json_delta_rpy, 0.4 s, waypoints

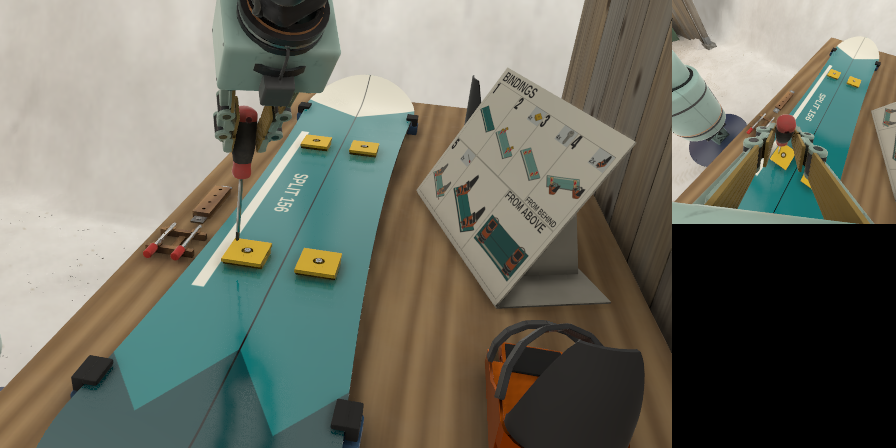R 6 -618 205, 59 32 -74, 42 -90 -5, 32. Base. Camera -764 -834 483, 88 10 -46, 14 -99 7

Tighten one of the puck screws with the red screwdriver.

{"arm": {"position": {"x": 3.8, "y": -3.7, "z": 1.9}, "rotation": {"roll": -2.6, "pitch": -1.2, "yaw": 3.4}, "grip": 0.13}}
